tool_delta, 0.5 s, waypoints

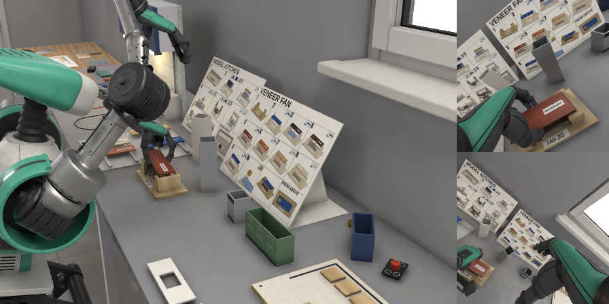R -173 280 1286, 0 100 0, 90 0 44, 96, tips 15 -12 123, 21 106 124, 4 106 125, -13 107 122, -28 104 102. L -219 611 1430, 2 100 -7, -91 -1 -42, 44, tips 15 -17 124, 24 -76 125, 6 -76 125, -11 -43 56, -22 -42 51. Base. Camera 685, -1 38 92, 100 1 0

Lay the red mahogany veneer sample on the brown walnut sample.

R500500500 L499499506501499499485t502472493i498514497m499513496r500500500l500500500 B500500500
